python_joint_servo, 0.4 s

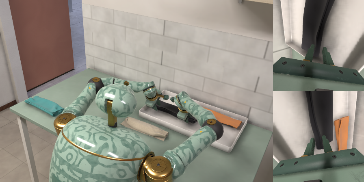R joints 124 21 -103 80 -129 81 131, 738 -104 39, 52 0 -85, 85 -1 52, 26. L joints 123 21 -102 80 -131 81 -50, 740 101 41, 53 1 -84, -84 2 -53, 28. Torso joints 111. Base. Camera -525 -576 972, 72 48 -50, 56 -83 2
right.servo_j([2.157, 0.370, -1.791, 1.394, -2.248, 1.408, 2.295])
right.gripper.move(0.026)
left.servo_j([2.147, 0.367, -1.773, 1.396, -2.281, 1.420, -0.870])
left.gripper.move(0.028)
torso.move(0.111)
base.move(0.000, 0.000, 0.000)

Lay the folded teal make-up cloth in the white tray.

right.servo_j([2.222, 0.401, -1.781, 1.484, -2.184, 1.517, 2.268])
right.gripper.move(0.029)
left.servo_j([2.213, 0.402, -1.765, 1.487, -2.209, 1.524, -0.898])
left.gripper.move(0.031)
